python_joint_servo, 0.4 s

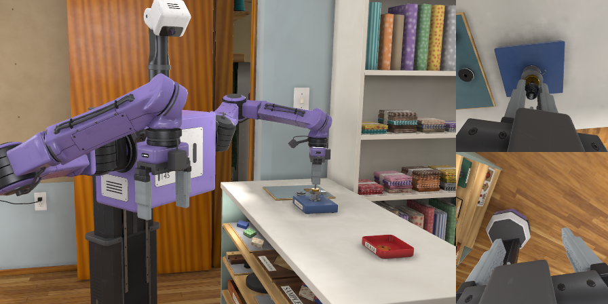R joints 92 77 115 113 39 151 156, 415 -355 232, 0 0 -100, 0 -100 0, 94. L joints 67 124 109 120 -48 -101 60, 276 549 105, 0 0 -100, 52 -85 0, 23. Torso joints 718. Base. Camera 1087 -1041 506, -59 79 -17, 80 61 1
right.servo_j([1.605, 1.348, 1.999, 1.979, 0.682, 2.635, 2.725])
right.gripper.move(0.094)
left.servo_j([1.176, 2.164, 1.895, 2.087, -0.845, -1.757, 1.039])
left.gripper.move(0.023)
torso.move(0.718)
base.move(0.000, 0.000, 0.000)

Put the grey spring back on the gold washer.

left.servo_j([1.235, 2.150, 1.807, 2.092, -0.905, -1.732, 0.778])
left.gripper.move(0.013)
